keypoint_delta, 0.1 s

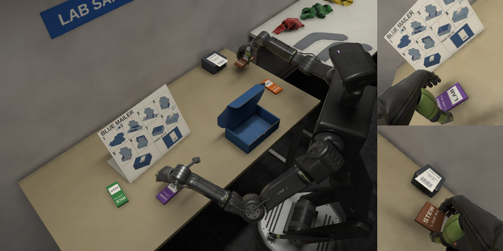R 254 1251 1588, -1 100 0, -70 0 72, 53, tips 16 13 124, 20 81 125, 4 81 125, -13 81 121, -27 83 109. L -162 1254 750, 0 100 -1, 70 -1 -72, 81, tips 15 1 124, 21 -95 125, 4 -95 126, -13 -95 122, -27 -95 107. Base. Camera 2186, -5 76 65, 100 7 0

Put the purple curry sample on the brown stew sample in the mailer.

R500500500489500511510500489t500520497i501489499m500493498r500497500l500500500 L496522500501500501499500500t500500500i500500500m500500500r500500500l500499500
